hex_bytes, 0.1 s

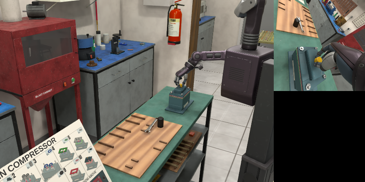R 275 625 1561, 0 100 1, -97 0 -25, 10, tips 12 28 104, 20 52 105, 0 50 103, -9 36 47, -18 35 43. Base. Camera 775, 0 39 92, 100 0 0

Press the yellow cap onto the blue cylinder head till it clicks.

7FA8037F7800800800D987FE7CE80880C82D8067F2823808800800800800800800800800800
